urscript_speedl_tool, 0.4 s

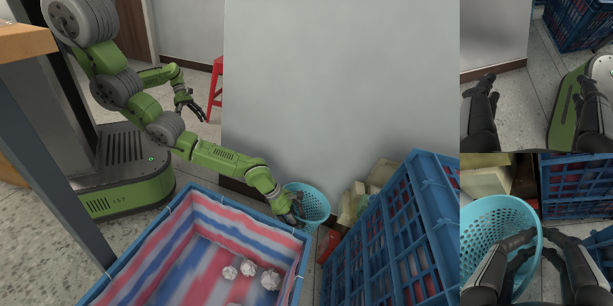R 274 643 414, 67 71 -22, -39 8 -92, 0, tips 18 -4 146, 18 8 146, -18 7 146, -18 -5 145. L -162 552 895, 37 72 -59, -73 -17 -67, 126, tips 18 74 147, 18 -74 147, -18 -74 147, -18 74 147. Camera 856, 3 64 77, 100 -5 0

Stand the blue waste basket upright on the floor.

speedl(in_tool([-0.041, 0.002, 0.056, 0.00, 0.00, 0.00]), a=5) # right
rq_move(255) # right
set_thumb([0.000, 0.000, 0.000]) # right
set_index([0.000, 0.000, 0.000]) # right
set_middle([0.000, 0.000, 0.000]) # right
set_ring([0.000, 0.000, 0.000]) # right
speedl(in_tool([0.000, 0.000, 0.000, 0.00, 0.00, 0.00]), a=5) # left
rq_move(0) # left
set_thumb([0.000, 0.000, 0.000]) # left
set_index([0.000, 0.000, 0.000]) # left
set_middle([0.000, 0.000, 0.000]) # left
set_ring([0.000, 0.000, 0.000]) # left
